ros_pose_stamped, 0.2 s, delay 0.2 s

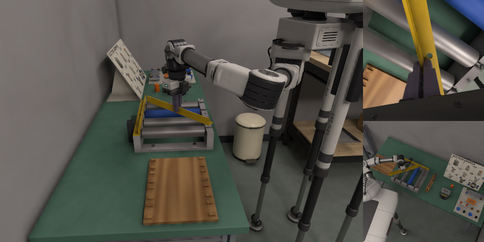R 642 -78 142, 1 0 -100, -84 -55 -1, 3. Base. Camera 846 779 553, -22 -86 -47, -97 25 -1
pose: {position: {x: 0.6425, y: -0.0778, z: 0.1416}, orientation: {x: -0.880, y: 0.475, z: -0.005, w: 0.005}}
gripper: {position: 0.0034}
base: {forward: 0.0000, left: 0.0000, turn_left: 0.000}

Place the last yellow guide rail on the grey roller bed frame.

pose: {position: {x: 0.5650, y: -0.1147, z: 0.1403}, orientation: {x: -0.692, y: 0.722, z: 0.001, w: 0.003}}
gripper: {position: 0.0004}
base: {forward: -0.0001, left: 0.0000, turn_left: 0.000}
